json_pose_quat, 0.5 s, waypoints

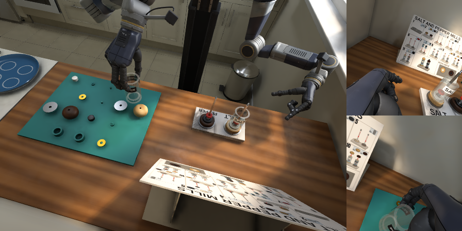R 569 -140 1078, 2 5 -100, 96 -27 1, 45, tips 15 17 124, 24 76 125, 7 77 125, -10 42 56, -22 42 51. L 403 390 951, 30 -81 -50, -94 -34 0, 72, tips 15 12 123, 15 -106 124, 6 -44 74, -10 -40 66, -22 -39 59. Base. Camera 928 48 1463, -57 -8 -82, -24 97 7
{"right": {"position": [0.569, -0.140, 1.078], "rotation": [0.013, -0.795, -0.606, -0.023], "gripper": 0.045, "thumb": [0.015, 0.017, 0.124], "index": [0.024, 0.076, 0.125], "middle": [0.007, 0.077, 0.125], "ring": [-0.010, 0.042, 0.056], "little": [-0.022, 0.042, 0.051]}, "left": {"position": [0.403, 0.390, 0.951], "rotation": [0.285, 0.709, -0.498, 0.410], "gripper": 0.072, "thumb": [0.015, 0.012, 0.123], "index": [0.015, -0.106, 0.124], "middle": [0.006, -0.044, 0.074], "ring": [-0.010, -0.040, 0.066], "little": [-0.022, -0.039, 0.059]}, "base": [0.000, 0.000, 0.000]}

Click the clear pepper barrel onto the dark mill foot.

{"right": {"position": [0.509, 0.036, 1.119], "rotation": [0.015, -0.795, -0.606, -0.022], "gripper": 0.030, "thumb": [0.016, 0.038, 0.120], "index": [0.023, 0.067, 0.123], "middle": [0.006, 0.066, 0.123], "ring": [-0.011, 0.042, 0.056]}, "left": {"position": [0.403, 0.391, 0.950], "middle": [0.006, -0.043, 0.075], "little": [-0.021, -0.039, 0.060]}}
